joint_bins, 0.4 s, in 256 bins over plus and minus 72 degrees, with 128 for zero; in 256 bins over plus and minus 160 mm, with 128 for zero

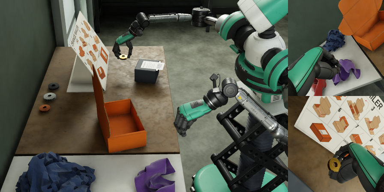R joints 55 79 -42 92 67 -62 26, 550 -489 93, -1 0 -100, 97 -23 -1, 37, tips 16 21 124, 21 73 125, 3 72 125, -13 66 122, -27 69 109. L joints 39 60 -6 119 60 -83 20, 516 302 205, 17 -3 -99, -97 17 -17, 0, tips 15 -44 123, 21 -54 126, 4 -50 125, -12 -51 122, -28 -53 109. Torso joints 240. Base. Camera 919 1228 1011, -23 -80 -56, -96 27 1

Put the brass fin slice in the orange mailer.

132 127 131 128 130 122 125 58 128 134 126 128 126 128 129 127 128 128 128 128 128 128 128 128 128 128 128 128 128 128 0 128 128 128 128 128 128 128 128 128 128 128 128 128 128 128 128 128 128 128
